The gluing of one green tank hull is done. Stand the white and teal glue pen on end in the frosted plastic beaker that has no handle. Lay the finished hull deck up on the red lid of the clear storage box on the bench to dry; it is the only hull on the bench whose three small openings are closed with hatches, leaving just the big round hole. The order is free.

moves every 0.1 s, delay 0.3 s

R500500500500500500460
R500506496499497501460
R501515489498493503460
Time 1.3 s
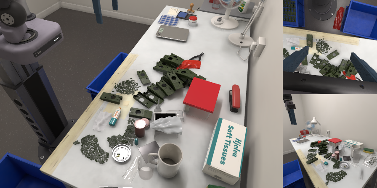C547 R463600459500600500538500592128e388521451

R502524482497488507477
R503530476496483509500
R503534473495479511500
R503537470494476512500
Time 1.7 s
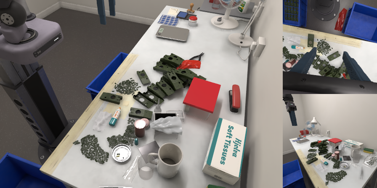C547 R464604456497600498532503595067e390522451

R503539468494475512500
R504540468494475512500
R504539468494474513500
R504539467494474513500
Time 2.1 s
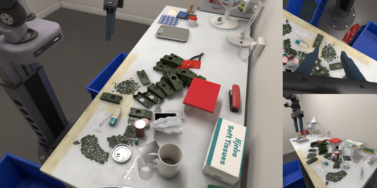C547 R465619444482597487498513599067e403527450

R505538467494475512500
R506538467494475512500
R506538468494474512500
R506539468493474512500
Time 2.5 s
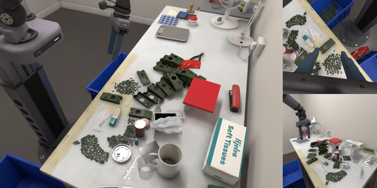C547 R467636430471591470459517590067e417537450

R507538468493474512500
R507538468494474512500
R507535470495476511500
R507532473495479510500
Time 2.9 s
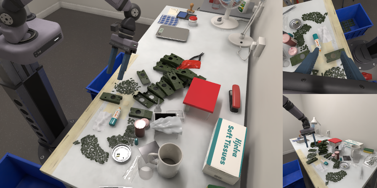C547 R469653415470581450426513566067e428549450

R506527478496484507500
R504522483497490504500
R503513489499494502500
R501505495
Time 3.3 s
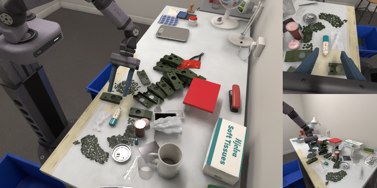C547 R472667403476572435407502537067e435561449

hold
R500500501
R500500501500500500478
R500506499
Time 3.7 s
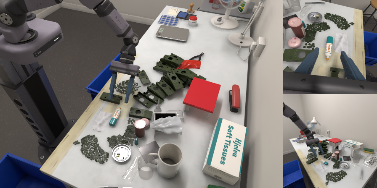C547 R473672399479571433404499530067e437566448

R500515498500501499500
R500523497
R501526497
R501523497
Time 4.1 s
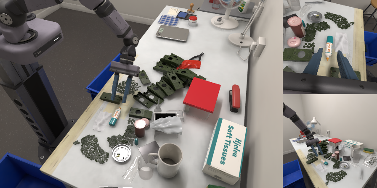C547 R473674399479571433405500530045e437566448

R500517498
R500510499
R500504499
hold
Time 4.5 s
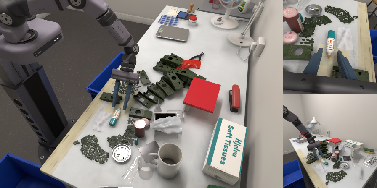C547 R474684398479571433405500531045e440575447

R500500500
R500500500499500500463
hold
hold
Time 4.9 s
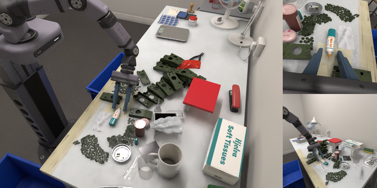C547 R474686397479571433405500530045e440577447

hold
hold
R500500500501500500497
hold
hold
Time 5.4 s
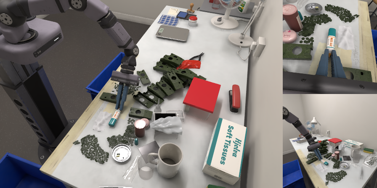C547 R474686397479570432405501530009e440577447

R501491495500501499500
R503480489501502497500
R506473481504506491500
R508471476507511486500
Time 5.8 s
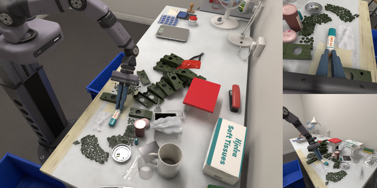C547 R474685397479571433405500531009e440577447

R510472473509515483500
R512474472509516481500
R513476471509517479500
R513477470510517479500
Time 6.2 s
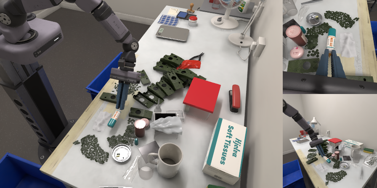C547 R476674389483579441410512542009e436566440

R514476469510517479500
R515476469510517479500
R515476469509517479500
R515476469509517479500
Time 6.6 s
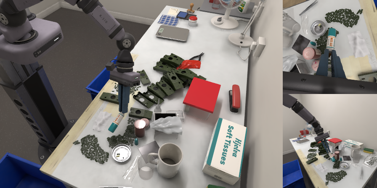C547 R482664376496590456430529566009e429555429

R515476468510517479500
R515475468510516479500
R515475468509516479500
R515475468509517479500
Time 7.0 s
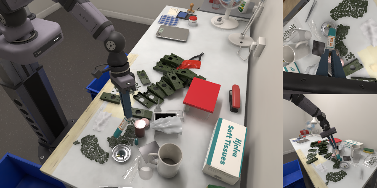C547 R488654363515594469460535585009e421550419

R515476466510517479500
R515478465510517479500
R515481463510517479500
R515485462509516479500
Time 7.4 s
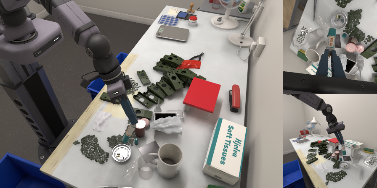C547 R495643349537590476494529596009e415549411

R513492463509514481500
R511498466508513484500
R508503471505510489500
R506505479503506493500
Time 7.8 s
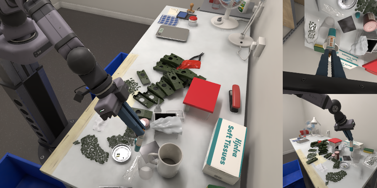C547 R501635333557579477524512596009e411553403

R503503489501503496500
R501501496
hold
hold
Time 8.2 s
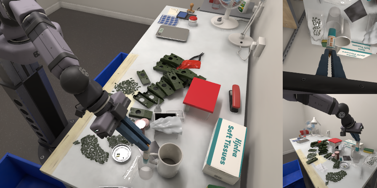C547 R505637322565571475536500593009e411563396

R501509501
R501518501500499499500
R501526501501499499500
R501529500
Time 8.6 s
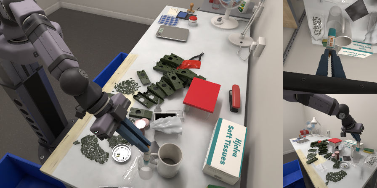C547 R505637321566571474537500593009e411564396

R501532501
R500533501
R500529501
R500524500
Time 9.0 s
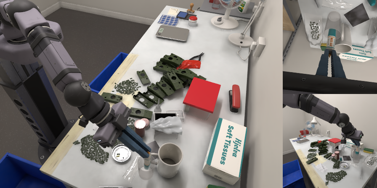C547 R505648322567571476536499593009e412569394

R500518500
R500513500
R499507500
hold
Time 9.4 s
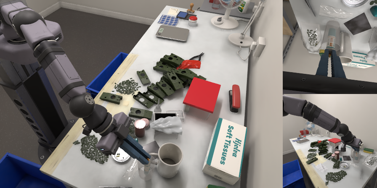C547 R505660322567570476536499593009e414576393

hold
hold
hold
R500501500
R500503500
